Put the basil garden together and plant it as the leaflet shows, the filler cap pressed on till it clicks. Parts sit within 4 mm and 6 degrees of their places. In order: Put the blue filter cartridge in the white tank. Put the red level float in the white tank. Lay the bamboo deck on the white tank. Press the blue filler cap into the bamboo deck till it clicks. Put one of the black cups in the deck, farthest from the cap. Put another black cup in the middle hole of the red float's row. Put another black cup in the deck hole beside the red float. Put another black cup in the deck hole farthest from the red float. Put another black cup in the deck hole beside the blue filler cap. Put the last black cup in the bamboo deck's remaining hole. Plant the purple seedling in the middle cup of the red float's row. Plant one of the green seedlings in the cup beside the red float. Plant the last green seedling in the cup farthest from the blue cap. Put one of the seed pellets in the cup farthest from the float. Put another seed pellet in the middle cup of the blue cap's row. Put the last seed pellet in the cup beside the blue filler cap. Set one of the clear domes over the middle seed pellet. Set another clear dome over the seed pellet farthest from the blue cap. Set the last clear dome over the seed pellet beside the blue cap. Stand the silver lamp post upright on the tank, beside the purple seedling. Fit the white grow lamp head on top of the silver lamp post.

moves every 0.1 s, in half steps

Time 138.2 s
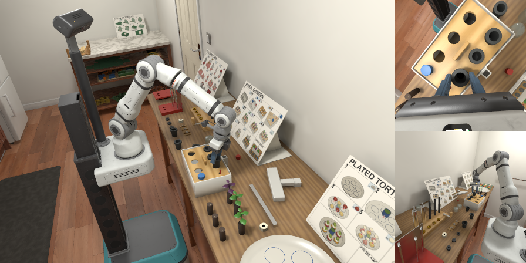C530 R497697529478597514552500585043e438596560

R500510500
R500524500
R500532500
R500534500
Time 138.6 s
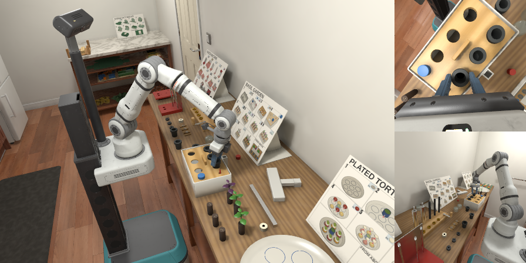C530 R497701529478596514552500585043e439597559

R500524500
R500512500500500500510
R500504500500500500509
hold
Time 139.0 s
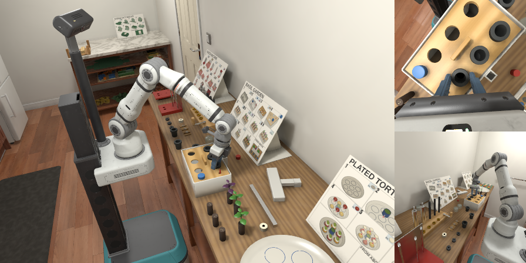C530 R497705529477596514552500585049e441599558

hold
hold
hold
R500484500
R500468500
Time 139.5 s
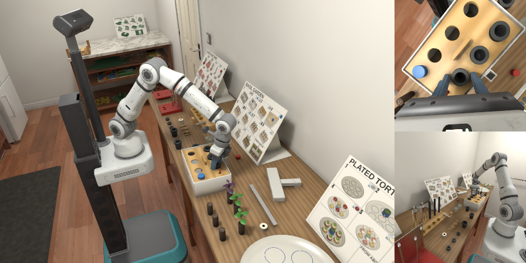C530 R497704529477596514552500585052e440598558

R498452500
R494444510500496500510
R476460545500490498500
R455482585500486498500
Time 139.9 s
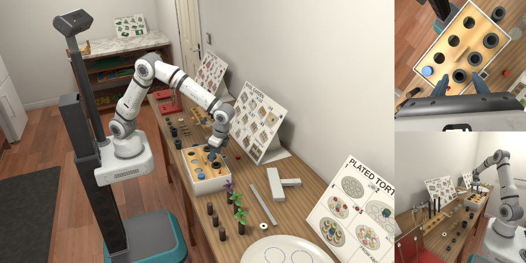C530 R495694532478597513549500587061e435593563

R444500605500482500500
R444508605500480500500
R445514604500478498500
R446514606501478498500
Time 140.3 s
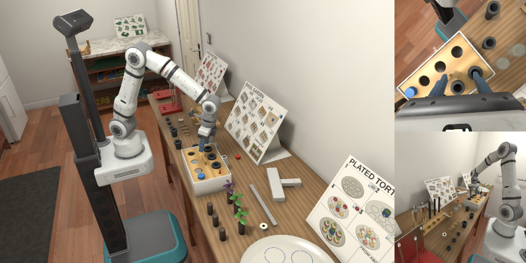C530 R483695555477597508536500593062e424584575

R444514607502476500500
R445514604500476500500
R445514604500474500500
R444514605500474502500
